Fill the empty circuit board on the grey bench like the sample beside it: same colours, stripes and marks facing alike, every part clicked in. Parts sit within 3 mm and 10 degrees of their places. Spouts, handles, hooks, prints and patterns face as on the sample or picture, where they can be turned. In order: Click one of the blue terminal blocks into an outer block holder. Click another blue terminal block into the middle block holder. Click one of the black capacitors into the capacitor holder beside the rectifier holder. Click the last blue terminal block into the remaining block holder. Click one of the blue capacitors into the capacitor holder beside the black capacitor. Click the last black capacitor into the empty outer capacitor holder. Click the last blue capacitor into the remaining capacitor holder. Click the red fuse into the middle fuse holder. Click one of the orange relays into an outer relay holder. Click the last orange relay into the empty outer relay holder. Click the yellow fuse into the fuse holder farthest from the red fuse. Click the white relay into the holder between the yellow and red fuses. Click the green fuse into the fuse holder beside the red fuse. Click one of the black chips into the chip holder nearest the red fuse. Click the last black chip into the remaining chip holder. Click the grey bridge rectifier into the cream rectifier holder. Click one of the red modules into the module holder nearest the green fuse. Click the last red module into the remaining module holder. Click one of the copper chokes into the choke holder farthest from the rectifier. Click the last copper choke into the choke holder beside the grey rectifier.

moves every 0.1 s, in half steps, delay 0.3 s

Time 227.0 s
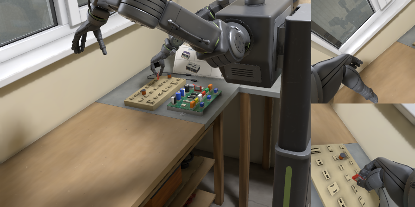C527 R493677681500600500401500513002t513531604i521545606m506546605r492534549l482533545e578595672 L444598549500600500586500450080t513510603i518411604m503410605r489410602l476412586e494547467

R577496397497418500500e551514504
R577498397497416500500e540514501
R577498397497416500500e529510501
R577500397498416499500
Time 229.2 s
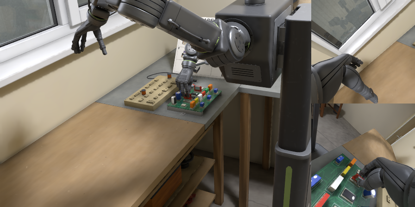C527 R523687639500600498449499414002t513531604i521545606m506546605r492535548l482534544e594604674 L444598549500600500586500450080t513510603i518411604m503410605r489410602l476412586e494547468

hold
hold
hold
hold
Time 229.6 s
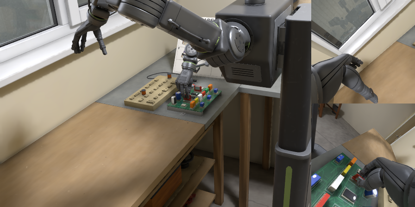C527 R522689639500600498448498415002t513531604i520545606m506545605r492535548l482534544e594606673 L444598549500600500586500450080t513510603i518411604m503410605r489410602l476412586e494547468

R503510500t503518493i497490496m499491496r499501500l500501500
R503516500t505527487i496486493m498487493
R503522500t505529486i496485493
R503524500m497487493r500501499l500500499
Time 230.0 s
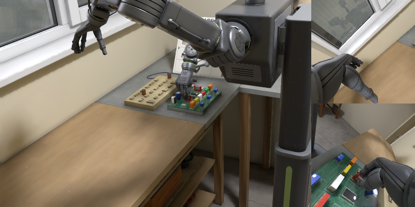C527 R522689639500600498448498415002t513531604i520545606m506545605r492535548l482534544e593606673 L444598549500600500586500450080t513510603i518411604m503410605r489410602l476412586e494547468

R503526500
Rt503529485
R503514500
R503502500e499494502
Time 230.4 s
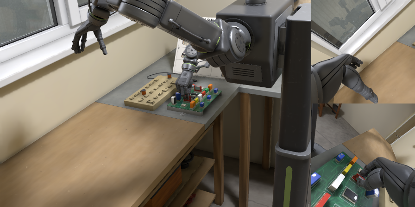C527 R522690639500600498448498415000t513531604i520544605m508544604r491536547l482535543e593607673 L444598549500600500586500450080t513510603i518411604m503410605r489410602l476412586e494547468

R503500500
hold
hold
hold
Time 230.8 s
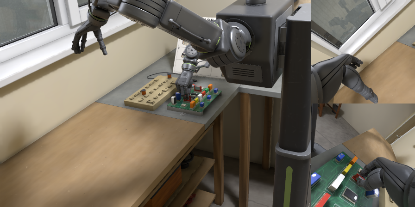C527 R522690639500600498448498415001t513531604i520544605m508544604r491536547l482535543e593607673 L444599549500600500586500450080t513510603i518411604m503410605r489410602l476412586e494547468

hold
hold
R501500498
hold
hold
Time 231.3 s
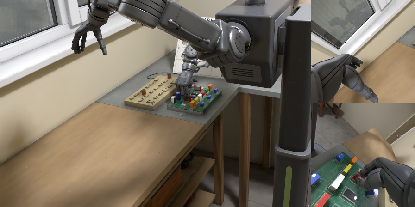C527 R522690639500600498448498415001t513531604i520544605m508544605r491536547l482535543e593606673 L444598549500600500586500450080t513510603i518411604m503410605r489410602l476412586e494547468

hold
R501498498
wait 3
Rt503527487i496487493m496487492
R503500500t501514495i498493497m498494497
R503502500t500499500i501500500m501500500
R503504500i503501500m501501500
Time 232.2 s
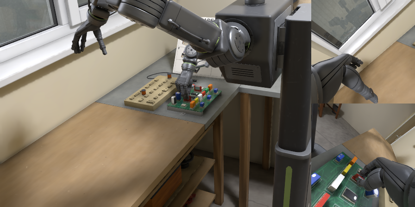C527 R522690639500600498448498415001t513531604i520544605m508544605r491536547l482535543e593606673 L444598549500600500586500450080t513510603i518411604m503410605r489410602l476412586e494547468

R503504500t501499500i501502500m501502500
Rt500499500i501502500m500502500
Rt500497500i501504500m500503500
Rt500491500i501511500m500510500r500500502l501498502
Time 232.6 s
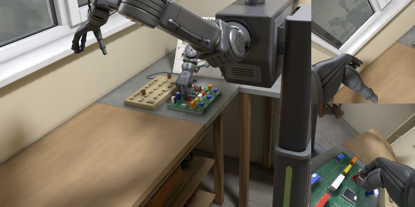C527 R522690639500600498448498415004t513529605i519545605m508545605r491536547l482535543e593606673 L444598549500600500586500450080t513510603i518411604m503410605r489410602l476412586e494547468

Rt500489500i500514500m500513500r500499503l501499505
Rt500493500m499511500r500498506l500499503
Ri499505500m498505500l500500502
Rm498502500r500500503l500500501
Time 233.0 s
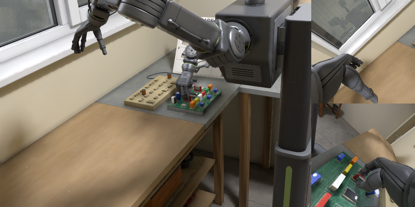C527 R522690639500600498448498415012t513525605i520550605m508550605r491536547l482534543e593606673 L444598549500600500586500450080t513510603i518411604m503410605r489410602l476412586e494547468

Rm498500500r500500502
R501490498r500500502l500500501
R501476498l500500501
R500454507500508500500l500500501
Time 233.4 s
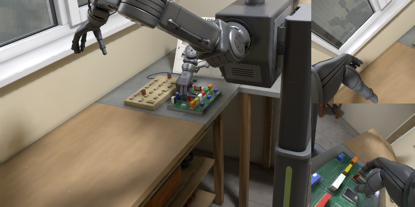C527 R522690639500600498448498415029t513518604i520561605m506561605r492534553l482533547e593606673 L444598549500600500586500450080t513510603i518411604m503410605r489410602l476412586e494547468

R496436519500520500500l501500501
R490440542500542500500l501500501
R483460566500566500500l500500501
R479480586500584500500l500500501e532474503
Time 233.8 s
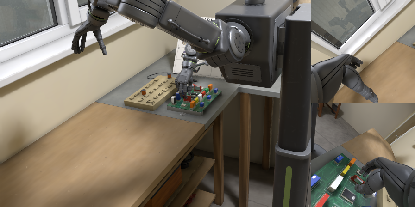C527 R522686640500600498446498416029t513518604i520560605m505560605r492534555l482533548e594605674 L444598549500600500586500450080t513510603i518411604m503410605r489410602l476412586e494547468

R475492595500596500500l500500501
R475496599502598501500
R473498601502600501500
R475498599502600501500
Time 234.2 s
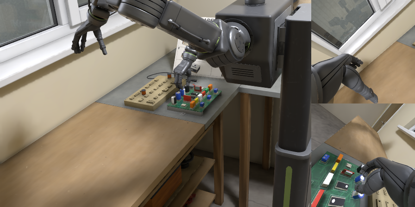C527 R520680650500600498421499439029t513518604i520560605m505560605r492534555l482533549e600600674 L444598549500600500586500450080t513510603i518411604m503410605r489410602l476412586e494547468

R473498598502600501500
R472498600502600501500
R471498601502602501500
R471498604503602500500
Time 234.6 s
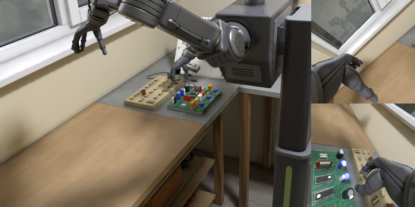C527 R516680666500600498401500489029t513518604i520560605m505560605r492534555l482533550e602597674 L444598549500600500586500450080t513510603i518411604m503410605r489410602l476412586e494547468

R471498604504602501500e458522497
R472498603504602501500e439518496
R473498601503602500500
R475498599503600500500
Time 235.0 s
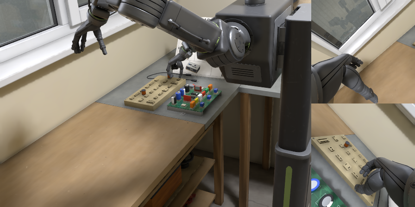C527 R511680682500600498409501542029t513518604i520560605m505560605r492534555l482533550e600600674 L444598549500600500586500450080t513510603i518411604m503410605r489410602l476412586e494547468

R474498597503598500500
R479502578503582500500
R485510553501558498500
R494512530501534498500
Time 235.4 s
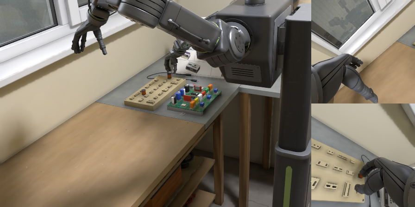C527 R507680699499600499445501583029t513518604i520560605m505560605r492534555l482533550e591603674 L444598549500600500586500450080t513510603i518411604m503410605r489410602l476412586e494547468

hold
hold
hold
R501500498
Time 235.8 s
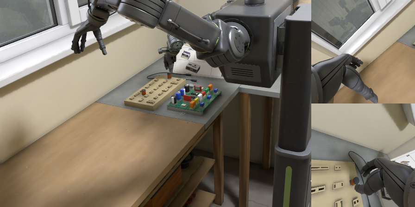C527 R504681707500600499474501596029t513518604i520560605m505560605r492534555l482533550e580606671 L444598549500600500586500450080t513510603i518411604m503410605r489410602l476412586e494547468

hold
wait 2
R501508498
R502518497
R501528496
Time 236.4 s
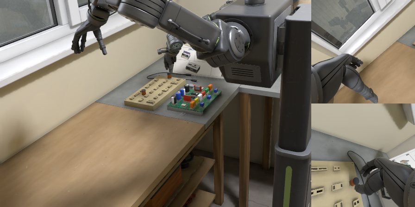C527 R504682708500600500475500597029t513518604i520560605m505560605r492534555l482533550e579607671 L444598549500600500586500450080t513510603i518411604m503410605r489410602l476412586e494547468

R500532497
R501530498
R503524500
hold
